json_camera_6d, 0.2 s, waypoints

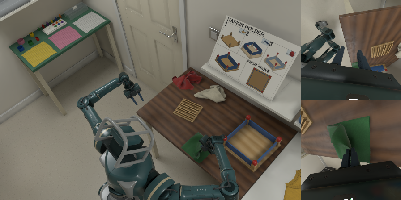R 325 291 1702, -17 31 93, 66 74 -12, 4. L -77 9 1884, 45 73 51, 85 -52 0, 40. Base. Camera 2369, -14 -61 -78
{"right": {"position": [0.325, 0.291, 1.702], "rotation": [0.730, -0.597, 0.334, 0.662, 0.739, -0.125], "gripper": 0.004}, "left": {"position": [-0.077, 0.009, 1.884], "rotation": [-0.265, -0.437, 0.860, 0.851, -0.525, -0.004], "gripper": 0.040}, "base": [0.000, 0.000, 0.000]}

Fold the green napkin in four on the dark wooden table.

{"right": {"position": [0.336, 0.312, 1.713], "rotation": [0.729, -0.596, 0.336, 0.654, 0.752, -0.086], "gripper": 0.006}, "left": {"position": [-0.077, 0.009, 1.885], "rotation": [-0.261, -0.440, 0.859, 0.853, -0.521, -0.008], "gripper": 0.040}, "base": [0.000, 0.000, 0.000]}
